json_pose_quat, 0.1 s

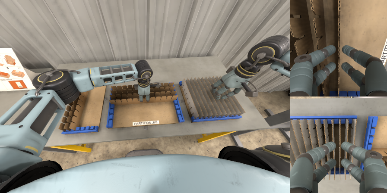R 364 -379 202, 0 1 -100, -1 100 1, 9, tips 19 -12 131, 19 13 131, -19 13 131, -19 -13 131. L 450 -23 72, 0 0 -100, -100 -1 0, 10, tips 19 14 130, 19 -13 131, -19 -13 131, -19 13 131. Base. Head -4 57. Camera 123 -7 593, 54 -4 -84, -7 -100 0
{"right": {"position": [0.364, -0.379, 0.202], "rotation": [0.002, 0.004, -1.000, -0.003], "gripper": 0.009, "thumb": [0.019, -0.012, 0.131], "index": [0.019, 0.013, 0.131], "middle": [-0.019, 0.013, 0.131], "ring": [-0.019, -0.013, 0.131]}, "left": {"position": [0.450, -0.023, 0.072], "rotation": [0.002, 0.710, -0.704, 0.000], "gripper": 0.010, "thumb": [0.019, 0.014, 0.130], "index": [0.019, -0.013, 0.131], "middle": [-0.019, -0.013, 0.131], "ring": [-0.019, 0.013, 0.131]}, "base": [0.000, 0.000, 0.000], "head": [-0.070, 0.997]}

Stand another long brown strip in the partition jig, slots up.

{"left": {"gripper": 0.015, "thumb": [0.019, 0.016, 0.130], "index": [0.019, -0.015, 0.131], "middle": [-0.019, -0.015, 0.131], "ring": [-0.019, 0.015, 0.131]}}
